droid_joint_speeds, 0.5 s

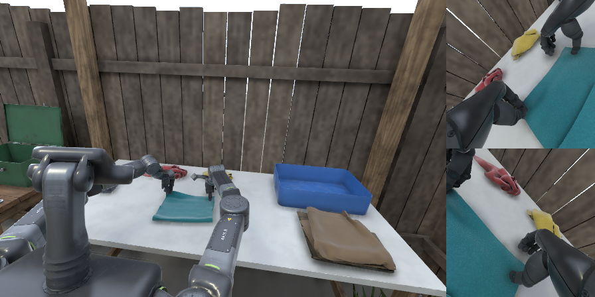R joints 104 12 -94 36 90 -49 6, 786 -112 18, 4 2 -100, 94 34 4, 51, tips 15 14 125, 21 80 125, 4 80 125, -13 80 122, -28 82 109. L joints 105 19 -87 58 73 -60 28, 735 90 46, 0 0 -100, -96 27 0, 0, tips 13 -43 124, 21 -47 124, 4 -52 126, -13 -47 122, -28 -49 109. Torso joints 145. Base. Camera -146 -290 641, 93 11 -35, 13 -99 4

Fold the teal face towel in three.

[0.01, 0.07, -0.03, 0.15, -0.05, 0.02, 0.11, 0.60, 0.000, 0.012, -0.001, 0.000, -0.015, 0.000, 0.000, -0.012, 0.000, 0.000, -0.017, 0.000, 0.000, -0.018, -0.001, 0.00, 0.00, 0.00, 0.00, 0.00, 0.00, 0.00, 1.00, 0.000, 0.000, 0.000, 0.000, 0.000, 0.000, 0.000, 0.000, 0.000, 0.000, 0.000, 0.000, 0.000, 0.000, 0.000, 0.000, 0.000, 0.000, 0.000]
